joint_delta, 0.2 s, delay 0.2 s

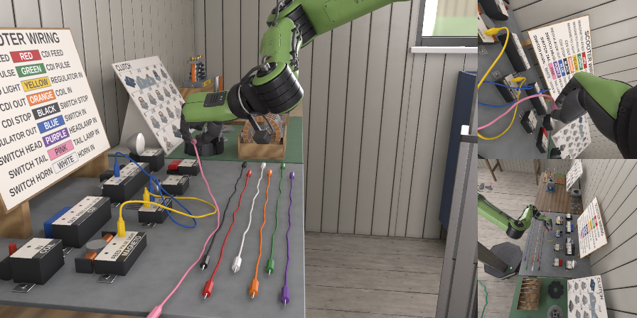R joints -28 68 112 -106 75, 261 -599 149, -46 -53 -71, 46 -83 32, 1, tips 14 35 124, 16 58 126, 6 45 65, -10 42 58. Torso joints 772. Base. Camera 986 -132 358, -86 -44 -28, -45 89 0

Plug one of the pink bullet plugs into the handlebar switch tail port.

R582476502574520499t501510497i502490497m500500500r500501500 B500500500
